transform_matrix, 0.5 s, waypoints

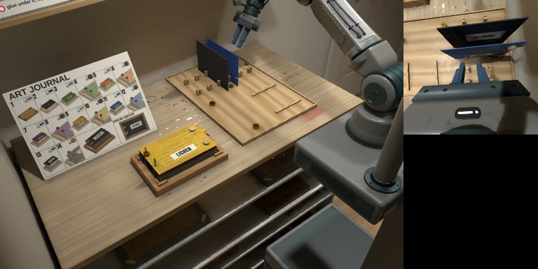R 713 14 161, -1 53 -85, 100 0 -1, 27. Base. Camera -355 860 863, 64 -39 -66, -56 -83 -5
matrix: 0.010 1.000 -0.007 0.713 0.846 -0.005 0.533 0.014 0.533 -0.012 -0.846 0.161; gripper: 0.027
base: 0.000 0.000 0.000

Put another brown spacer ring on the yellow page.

matrix: 0.027 1.000 0.006 0.755 0.866 -0.027 0.500 -0.076 0.500 -0.008 -0.866 0.048
